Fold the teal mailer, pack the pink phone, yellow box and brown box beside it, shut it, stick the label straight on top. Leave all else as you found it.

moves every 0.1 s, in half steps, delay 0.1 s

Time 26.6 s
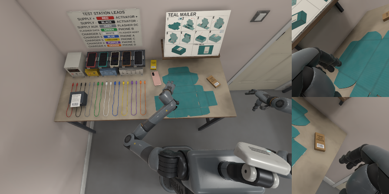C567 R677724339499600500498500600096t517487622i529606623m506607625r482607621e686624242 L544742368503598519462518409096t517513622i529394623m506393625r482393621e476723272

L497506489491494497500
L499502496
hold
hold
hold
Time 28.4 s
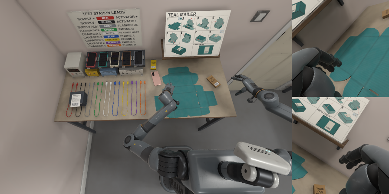C567 R652716366475590536491461591096t517487622i529606623m506607625r482607621e704650252 L544744366505599513466514407096t517513622i529394623m506393625r482393621e476724271

R455492551516510513500e517604539
R452498549509508511500e509606545
R451510539500508508500e496608550
R449520529494504506500e486608545
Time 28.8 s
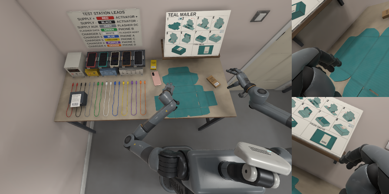C567 R642713378470583546500451587096t517487622i529606623m506607625r482607621e707672260 L544743366505599513466514407096t517513622i529394623m506393625r482393621e476723271

R455536517490500496500e481600537
R468546510488494480500e475590531
R476558502487488473500e472580526
R476558493484484473500e471570521
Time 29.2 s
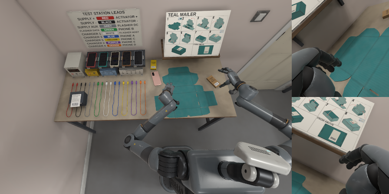C567 R633721382473587540498458591096t517487622i529606623m506607625r482607621e703693269 L544744366505599513466514407096t517513622i529394623m506393625r482393621e476724271

R473558488484480473500e469564517
R472552483486478478500e469556514
R469548480486476480500e468552513
R467540479486474483500e469546512
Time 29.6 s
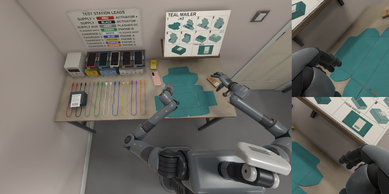C567 R628733379485595527478471593096t517487622i529606623m506607625r482607621e697707273 L544744366505599513466514407096t517513622i529394623m506393625r482393621e476724271

R469534480489476486500e470538510
R473528482491478489500e475532509
R477522483493480490500e480526506
R483516486494484494500e484518504
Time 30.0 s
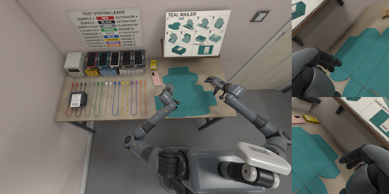C567 R621741374491598516459482589096t517487622i529606623m506607625r482607621e690716275 L544744365505599513466514407096t517513622i529394623m506393625r482393621e476724271

R487508490497490497500e489512503
R493504496499496499500e493506501
hold
hold
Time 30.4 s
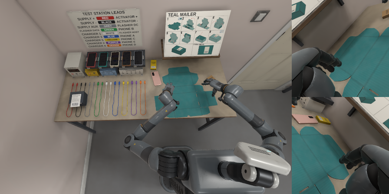C567 R618744372493599512451486586096t517487622i529606623m506607625r482607621e688719276 L544744365505599513466514407096t517513622i529394623m506393625r482393621e476724271

hold
hold
R506516520497504492500 L493514518497494511500
R510532541496510482500 L485530536493486524500
R513540552494514477500 L482538547493482530500
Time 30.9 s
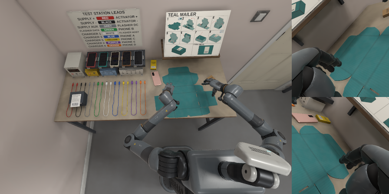C567 R619745373495599512451488587096t517487622i529606623m506607625r482607621e687719277 L543745367501599513467512406096t517513622i529394623m506393625r482393621e477724272

R512540551494514477500 L482538547493484530500
R510542549496514479500 L482538544493484530500
R510544547497514480500 L485540541495484528500
R509546542498512482500 L488544538496486524500
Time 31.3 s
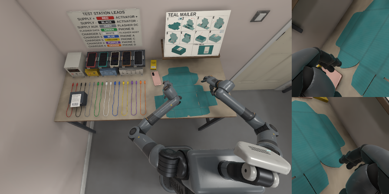C567 R622754384513599507459499591096t517487622i529606623m506607625r482607621e679719287 L538753377478598505478500402096t517513622i529394623m506393625r482393621e484723283

R506548534498508484500 L489546531496490518500
R504548521498504490500 L495546520497494511500
R502544510 L497544509500498506500e511502506
R500540503 L499540501e504504499
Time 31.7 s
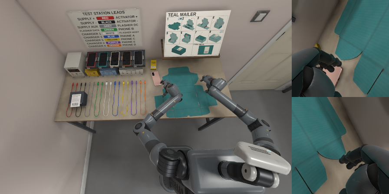C567 R624764391524597503465506594096t517487622i529606623m506607625r482607621e672720293 L535763383465594499487494401096t517513622i529394623m506393625r482393621e492723290

R500538500500502500500 L500536500
R500534500 L501536499500500500500
R499528501 L501530501
R499518501 L501518501
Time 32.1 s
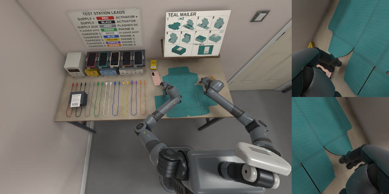C567 R624772392524597503466506594096t517487622i529606623m506607625r482607621e670722293 L535771384464593500487495401096t517513622i529394623m506393625r482393621e493724289

R499506499
L500500497
hold
hold
